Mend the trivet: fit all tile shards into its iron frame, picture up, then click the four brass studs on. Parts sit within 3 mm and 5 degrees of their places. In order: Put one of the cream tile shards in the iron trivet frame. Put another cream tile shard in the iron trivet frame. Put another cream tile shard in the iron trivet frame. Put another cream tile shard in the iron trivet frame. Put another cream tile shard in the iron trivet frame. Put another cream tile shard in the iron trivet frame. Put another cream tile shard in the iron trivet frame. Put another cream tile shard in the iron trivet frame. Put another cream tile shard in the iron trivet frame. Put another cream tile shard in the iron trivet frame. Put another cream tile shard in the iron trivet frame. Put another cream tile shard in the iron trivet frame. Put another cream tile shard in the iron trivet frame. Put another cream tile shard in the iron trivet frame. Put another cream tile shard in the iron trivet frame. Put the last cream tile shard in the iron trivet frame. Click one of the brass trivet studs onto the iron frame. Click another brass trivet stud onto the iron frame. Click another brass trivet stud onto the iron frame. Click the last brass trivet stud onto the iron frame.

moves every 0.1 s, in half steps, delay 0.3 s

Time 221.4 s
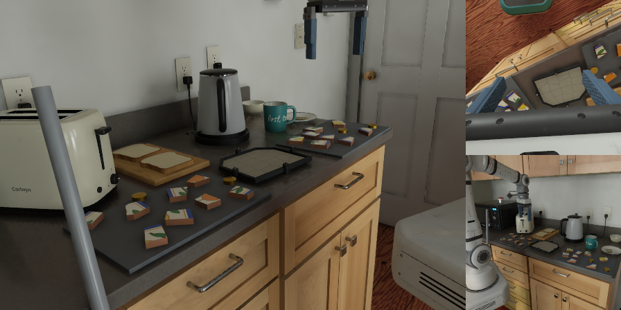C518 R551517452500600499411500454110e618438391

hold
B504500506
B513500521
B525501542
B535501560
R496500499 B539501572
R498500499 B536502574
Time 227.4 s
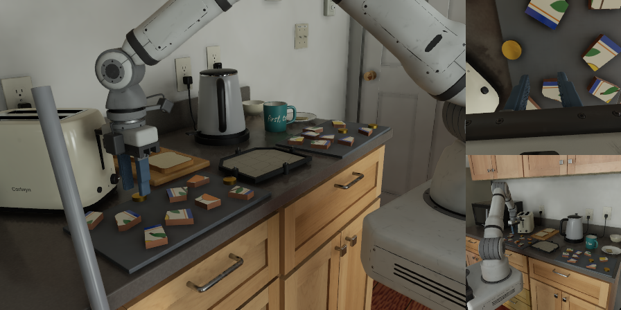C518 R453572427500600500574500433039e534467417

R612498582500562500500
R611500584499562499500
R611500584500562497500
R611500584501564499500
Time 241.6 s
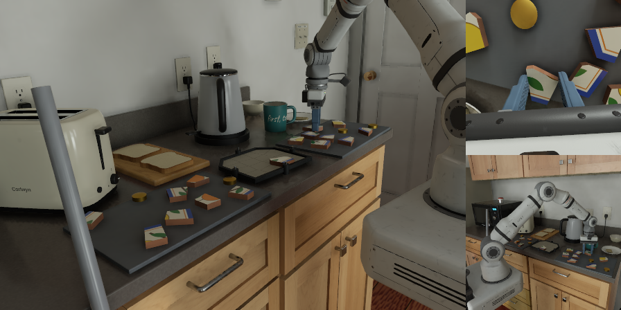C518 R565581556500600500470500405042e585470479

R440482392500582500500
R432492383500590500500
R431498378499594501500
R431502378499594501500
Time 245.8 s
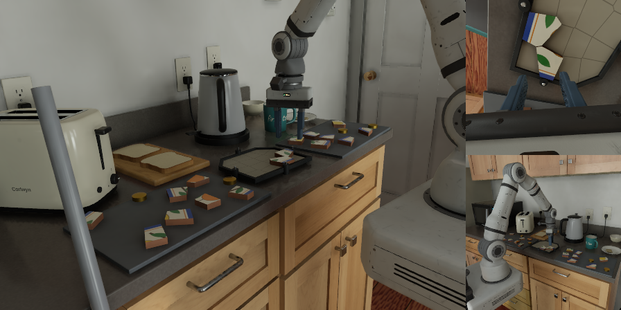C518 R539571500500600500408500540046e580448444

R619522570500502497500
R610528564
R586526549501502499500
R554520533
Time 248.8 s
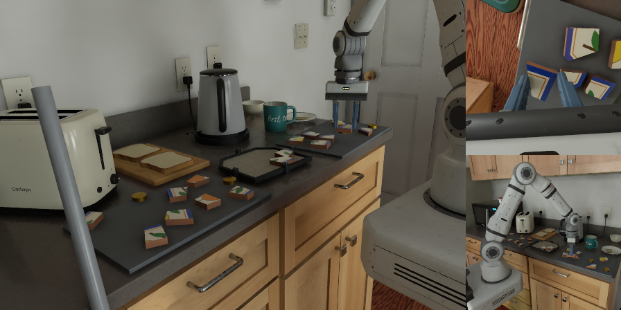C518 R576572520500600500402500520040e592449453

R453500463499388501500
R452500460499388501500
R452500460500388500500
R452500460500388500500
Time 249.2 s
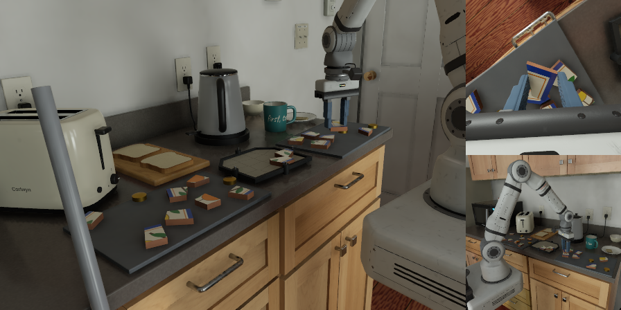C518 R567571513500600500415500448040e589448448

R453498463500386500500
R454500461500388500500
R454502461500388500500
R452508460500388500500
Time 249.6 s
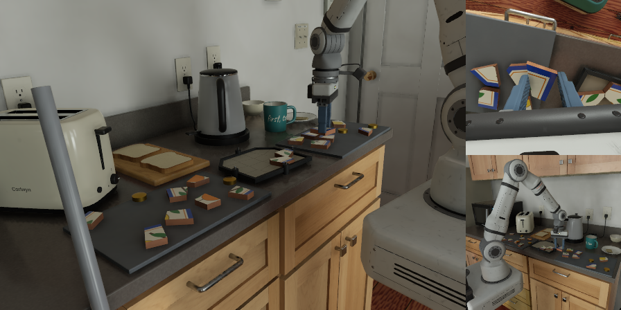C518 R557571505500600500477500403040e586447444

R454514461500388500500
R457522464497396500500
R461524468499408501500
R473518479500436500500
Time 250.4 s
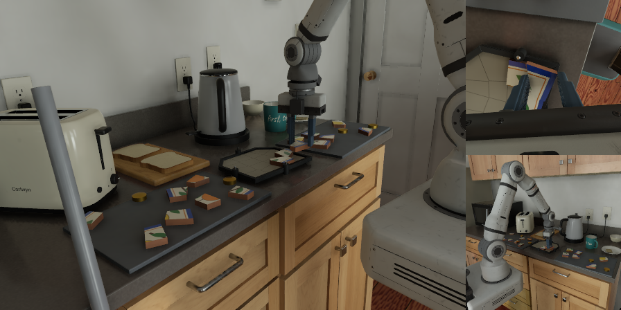C518 R541576492501600500590499457040e578448442

hold
R500506500
R500512500
R500516500
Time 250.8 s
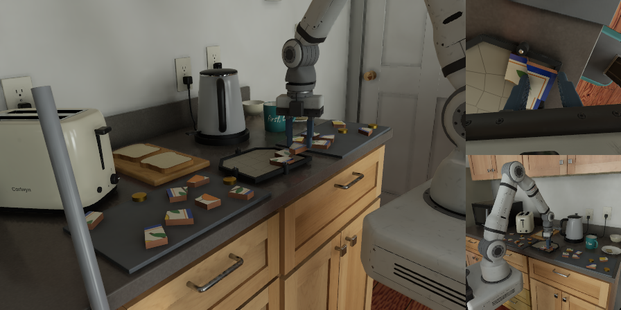C518 R541576491500600500592499461040e578448442

R501516499
R499514499
R496510499
R497506500
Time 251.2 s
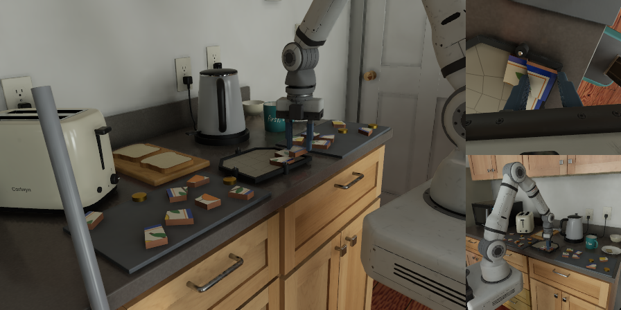C518 R541579491500600500592499461040e577449444

R500506500
hold
R500502500
hold
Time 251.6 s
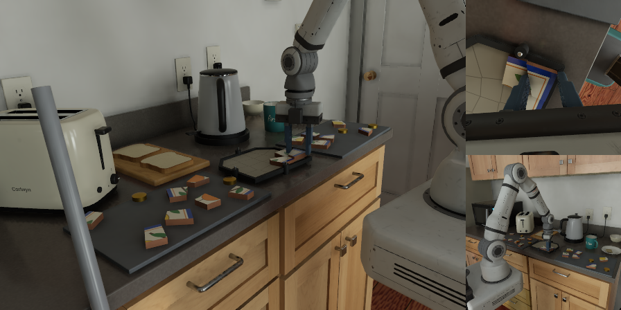C518 R540581491500600500592499461040e576450445

hold
R500500500499500501510
R500500500500500500504
hold
hold
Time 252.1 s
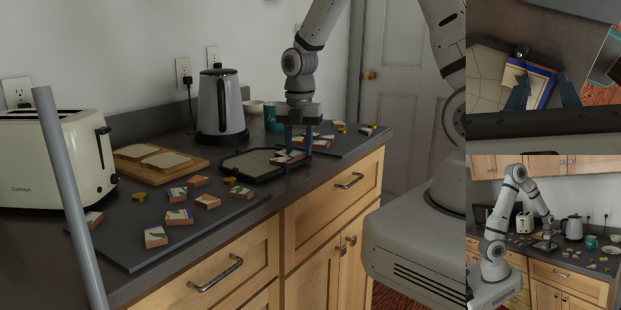C518 R540581491500600499592500461040e575450445

hold
hold
R500494500
R500486500
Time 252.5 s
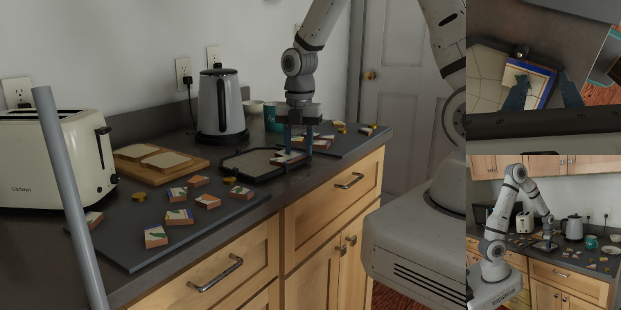C518 R540582491500600500592499461044e575450445

R496468496
R490446490
R468440475500498500504
R441454455499496501500
R417476437499494501500
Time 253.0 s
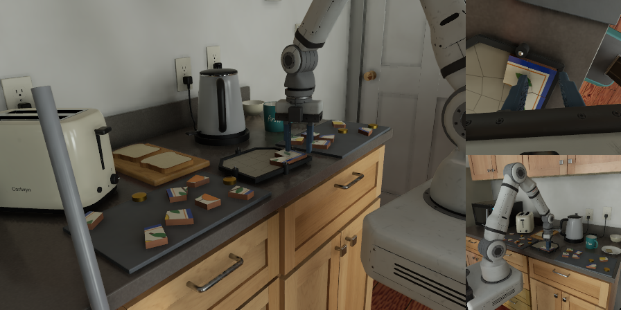C518 R539577491500600500592499461044e578448441

R402492426500494500500
R398498419500492500500
R395500419500492500500
R394500420499492501500
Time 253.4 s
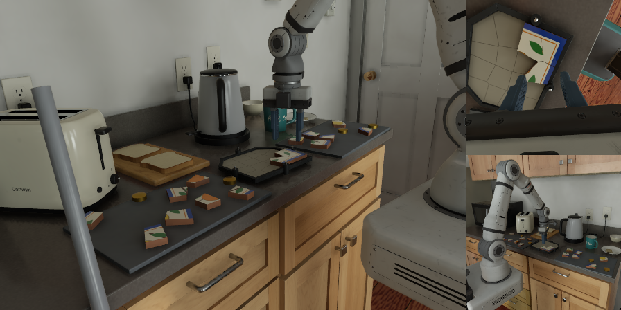C518 R527569481500600499593500464048e575446434

R395500419499492501500
R395500419499492501500
R395500419499492501500
R394500420499492501500
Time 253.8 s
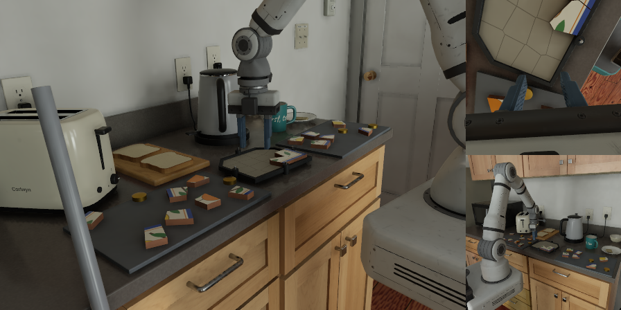C518 R505569465501600500595499469048e564449429

R394500420500492500500
R394500420500492500500
R394500420499492501500
R394500423499492501500
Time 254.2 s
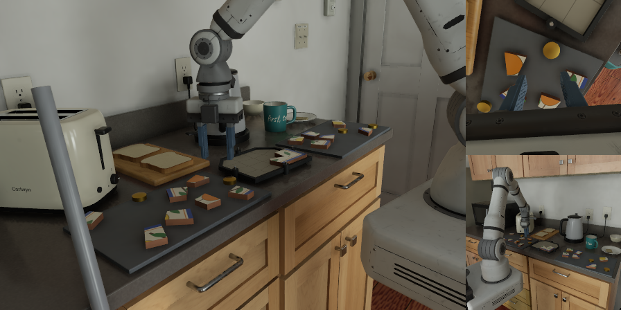C518 R484569448501600500597499475048e552454424

R392500425499492501500
R390506427500494503500
R388516432500494503500
R388528440499494501500
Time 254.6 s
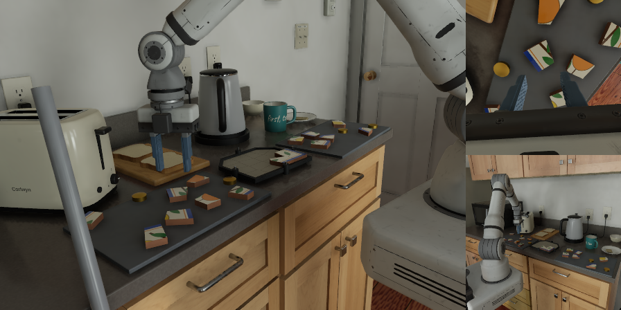C518 R462569432501600500598499480048e538463418

R394536451
R414534465
R446522481
R476510493
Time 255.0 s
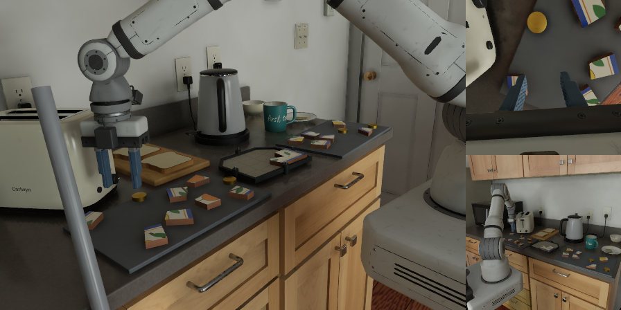C518 R439573419501600500599499485048e523480413

R492504500
hold
hold
hold
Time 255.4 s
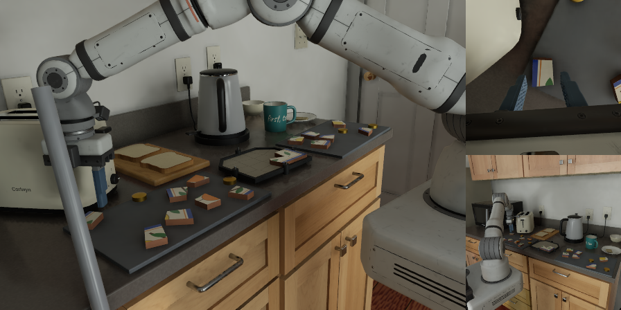C518 R429577415500600499599499485048e517488411

R501510501
R500522500
R500532500
R500532500
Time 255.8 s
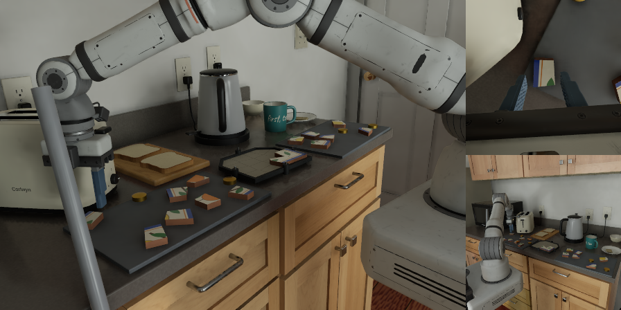C518 R429578415500600499599500485048e517489411

R500524500
R500512500501500501481
R500504500
hold
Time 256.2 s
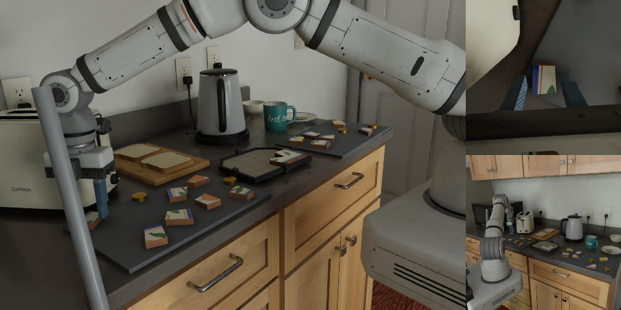C518 R429584415500600499599500485048e516491412

R500500500
hold
hold
R500498500500500500493
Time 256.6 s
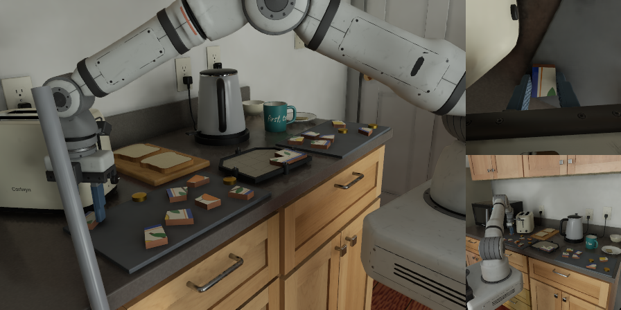C518 R429585415500600500599500485034e516491411

R500488500500500500504
R503474500
R510446501500508500500
R523426502500520500500
R551432510500548500500
R581456522499578499500
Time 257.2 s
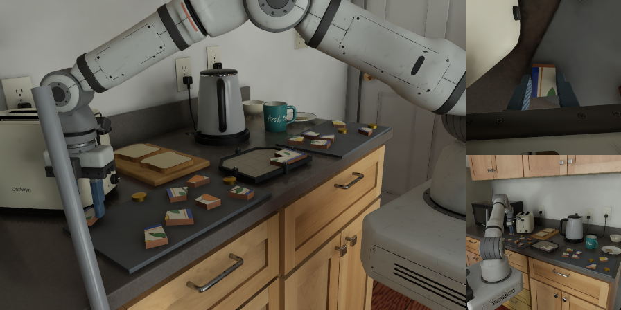C518 R430579416500600500599500483034e518488411

R598480539499600499500
R600492552499610499500
R599498562500614497500
R596498567500614497500
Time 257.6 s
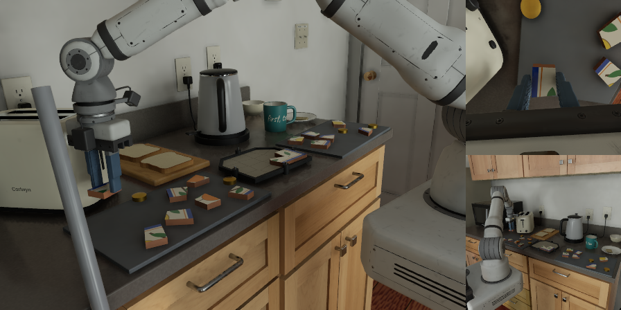C518 R444569420499600500579500439034e529472413

R595500569500614500500
R593500570500614500500
R595500569500616500500
R595498569501616499500
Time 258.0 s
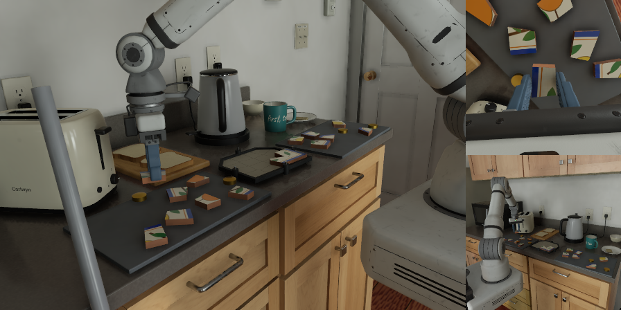C518 R464569433500600500511500401034e542461419

R596498567501616499500
R596500567500614500500
R596500567500614500500
R595502569499614499500
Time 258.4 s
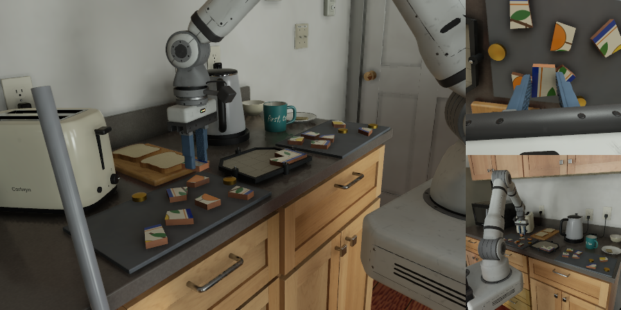C518 R483569447500600500435500424034e554453424

R595510569499616499500
R593522570501614499500
R586530566501606499500
R576534559501594499500
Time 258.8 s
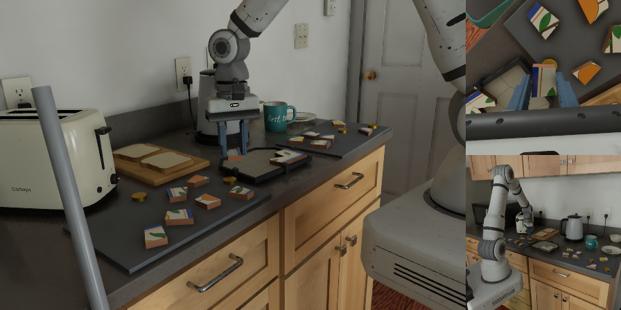C518 R503570461500600499400500496034e564449429

R553528540500566500500
R532516522501538499500
R511506508
R501502501500504500500
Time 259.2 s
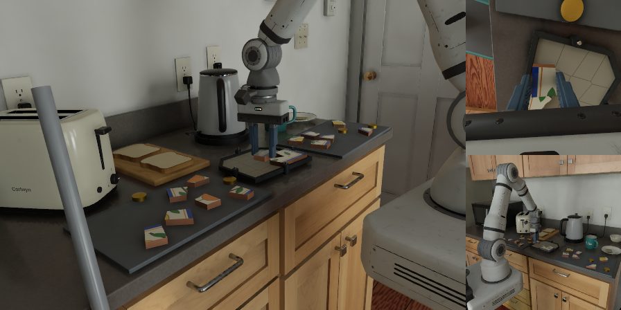C518 R518576472500600499418501557034e569449434

hold
hold
R500506500
R501512501
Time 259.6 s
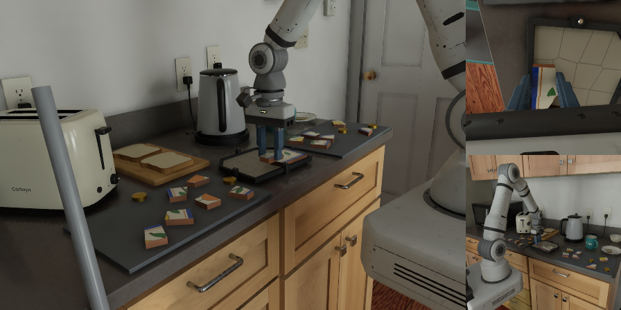C518 R520577473500600499422501563034e569449435

R501518501
R501516499
R501512499
R501510501
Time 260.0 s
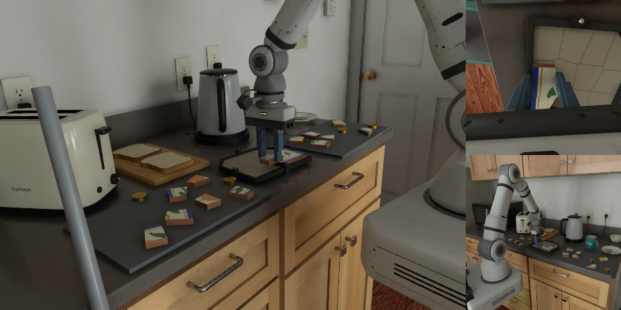C518 R520579474500600499422501562034e568449436

R501508501
R501510501
R501508499
R501506499
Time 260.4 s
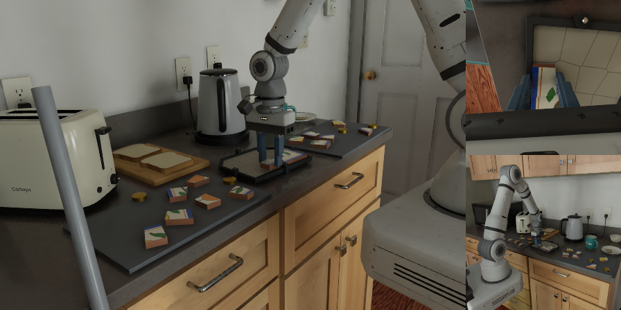C518 R520582474500600499422501562034e566450437

hold
hold
R500500500500500500510
R500500500500500500504
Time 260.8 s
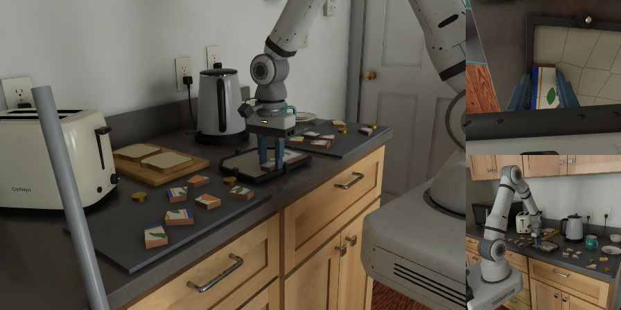C518 R520583473500600499422501562034e566451438

hold
hold
R500498500
R500490500
R500478500
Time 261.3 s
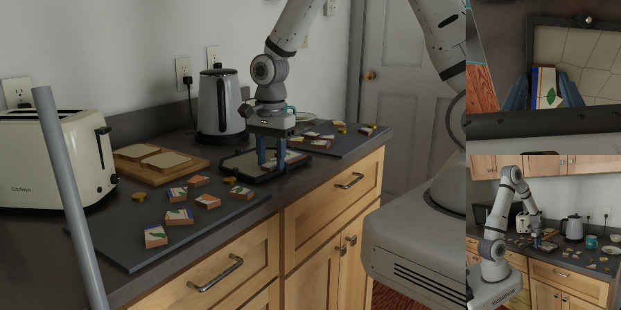C518 R520583473501600499422501562038e566451438

R493456499500492500500
R481442493500480500517
R453448483500450500500
R424466472500420500500
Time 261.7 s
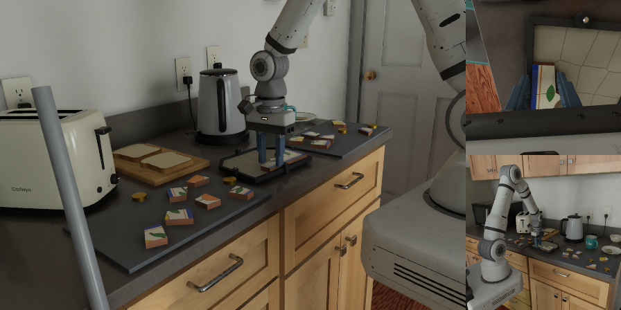C518 R520579473500600499421501561038e568449436

R402486464500398500500
R393498461500388500500
R390508461500384500500
R390516461500384500500
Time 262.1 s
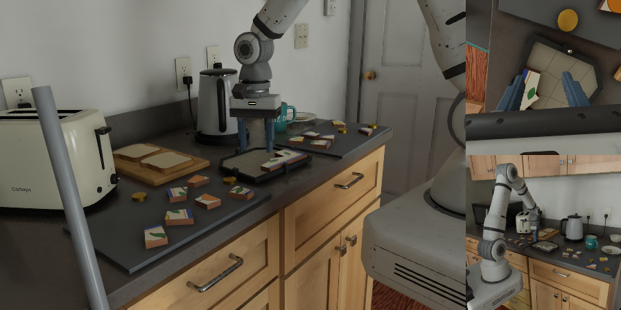C518 R506571469501600500401501516055e565449432

R397524463500392500500
R409526468499404501500
R439520477499432501500
R464512488499462501500
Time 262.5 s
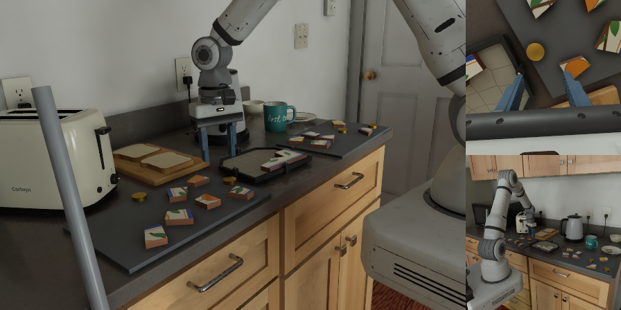C518 R484574461501600500420501440055e551457431

R487504496501484501500
hold
hold
hold
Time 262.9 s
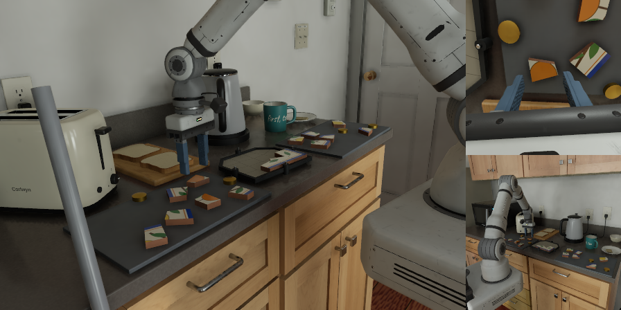C518 R475577458501600500445500417055e544462431

hold
R501510499
R501520499
R500528500
R500528500
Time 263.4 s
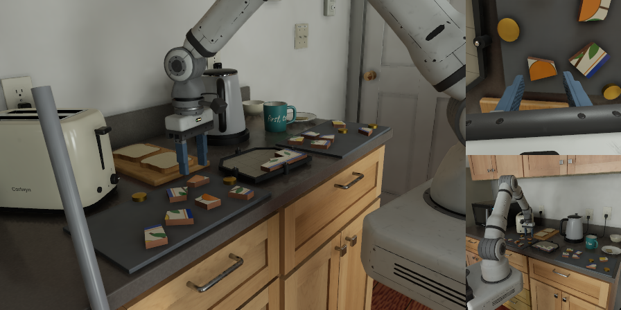C518 R475577458500600500445500416055e544462431

R501522501
R500512500500500500483
hold
hold
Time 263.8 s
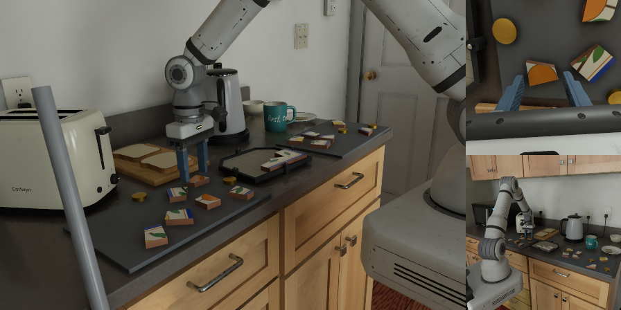C518 R475583458500600500445500417055e542464432

hold
hold
R501490501500500500494
R503476500
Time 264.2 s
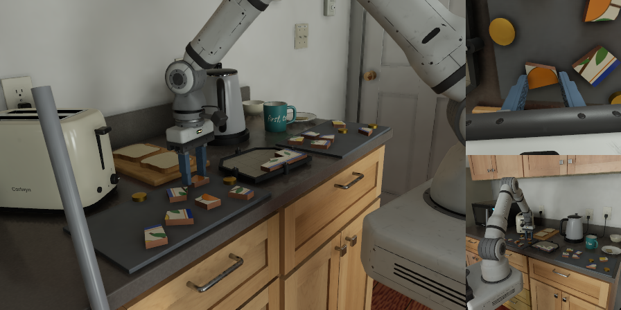C518 R475584458500600500445500417044e541464432

R509452505500502500500
R520436514500506500500
R549442536500512500500
R579462556500520500500
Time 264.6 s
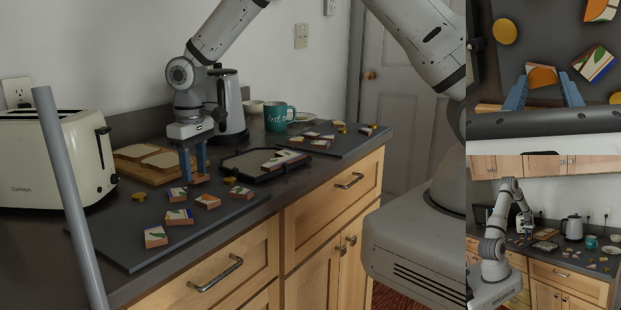C518 R476579458501600500445500417044e544462431

R601484571500524500500
R609496577500526500500
R613508578499528499500
R615516580499528499500
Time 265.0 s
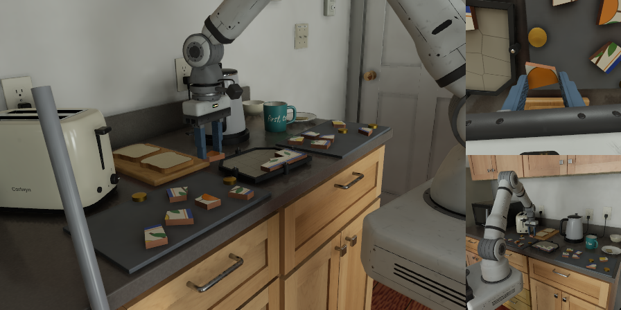C518 R490570468500600500435500424044e555455433

R608524575501526499500
R593526567501522499500
R565522545501516499500
R536514526
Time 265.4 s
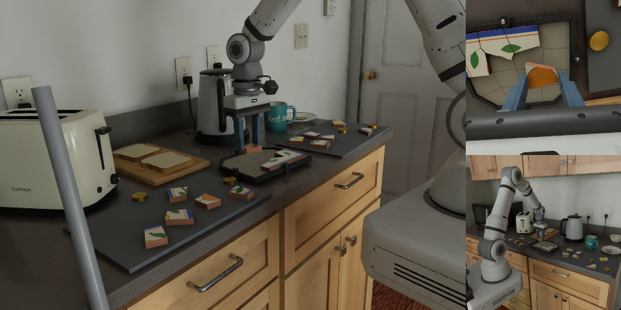C518 R512573484500600499422499438044e566452440

R513506510
R504500501500502500500
hold
R500500500500500500500
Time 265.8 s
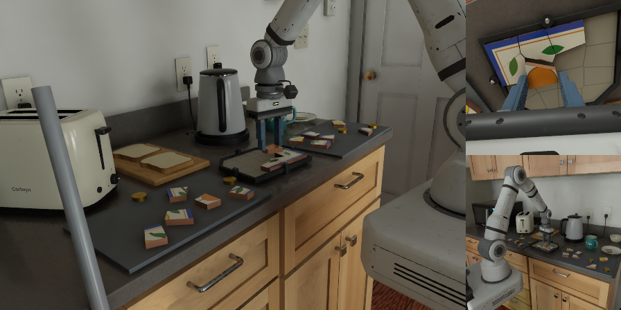C518 R522576490500600500417500444044e568452443

hold
R499506499
R500512500
R500516500
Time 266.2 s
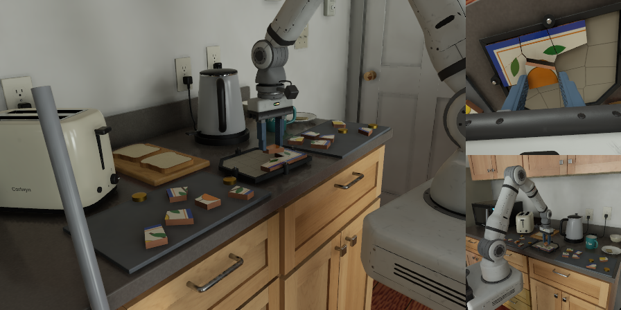C518 R522577490500600500417500444044e568452443

R500516500
R501512499
R504510498
R503508500
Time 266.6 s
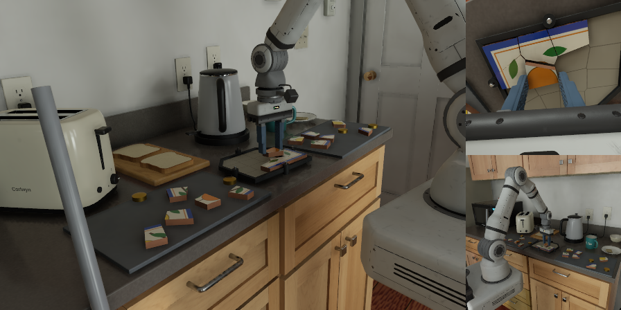C518 R522579490500600500417500444044e567453445

R500508500
hold
R500500500
hold
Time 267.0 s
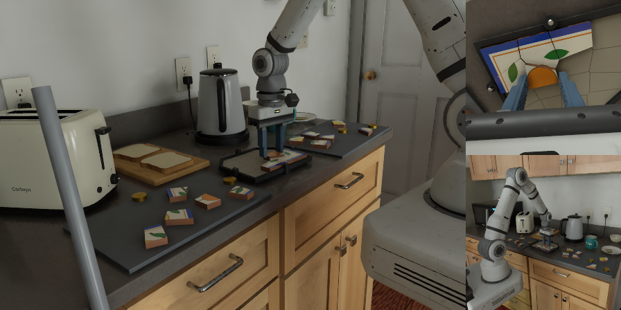C518 R522581490500600499417500444044e566454446

hold
R500500500500500500510
R500500500500500500504
hold
hold
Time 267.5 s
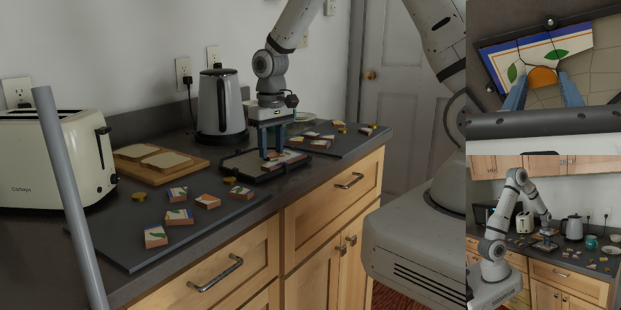C518 R522582490500600500417500444044e566454446

R500498500
R500490500
R501478501
R507456507500498500500
R516440518500496500516
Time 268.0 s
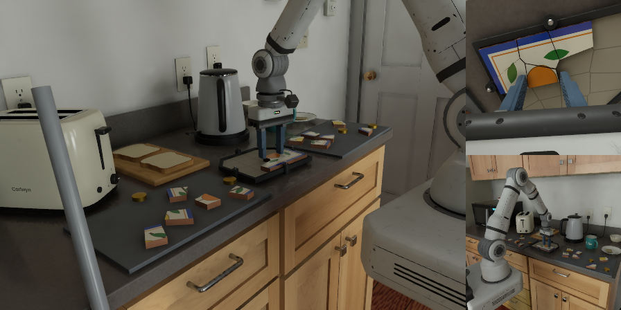C518 R522581490500600500417500444048e567453445

R535446545500490500500
R555466570500486500500
R570486592500482500500
R577496599500478500500
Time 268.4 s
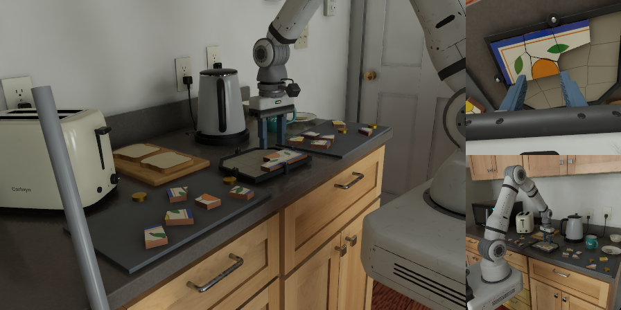C518 R524572493500600500418500442054e572450443

R580500602501478499500
R580500602501478499500
R581502603501478499500
R581500603500478500500
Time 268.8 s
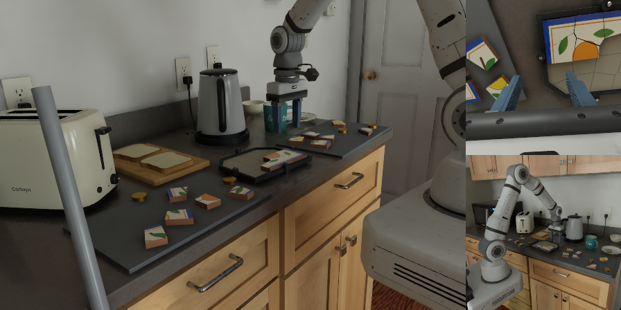C518 R538569511499600499427499432064e578452451

R580500604501478499500
R579500603501478499500
R579502603501478499500
R580504602500478500500
